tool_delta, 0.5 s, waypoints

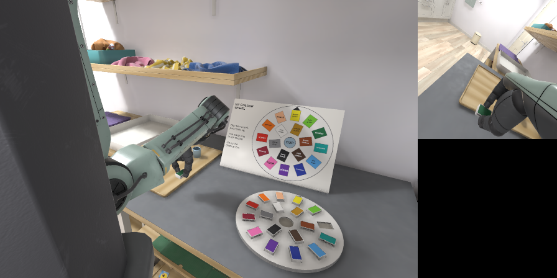R -95 394 626, -1 100 1, -74 -1 67, 9, tips 20 35 149, 21 73 150, 8 53 76, -13 51 68. Base. Camera 484, 0 40 91, 100 0 0

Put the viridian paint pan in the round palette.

R448361498501500537491t501508498i501492498m500500500 B500500500
